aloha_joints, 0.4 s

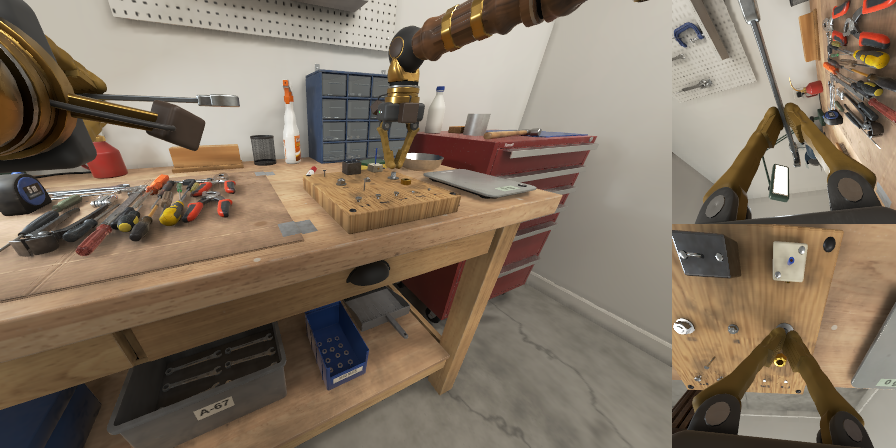R joints 104 37 62 54 111 81 24, 603 -370 69, 0 1 -100, -20 -98 -1, 0. L joints 136 -12 33 134 33 96 -104, 482 81 184, 100 5 0, 0 0 -100, 4. Torso joints 381. Camera 173 -37 172, 82 -36 -44, -40 -92 1
[2.380, -0.211, 0.568, 2.333, 0.584, 1.684, -1.809, 0.04, 1.822, 0.642, 1.085, 0.944, 1.935, 1.412, 0.426, 0.00, 0.381]

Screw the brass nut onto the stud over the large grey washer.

[2.380, -0.210, 0.569, 2.334, 0.584, 1.684, -1.808, 0.00, 1.812, 0.641, 1.083, 0.943, 1.933, 1.402, 0.426, 0.00, 0.381]
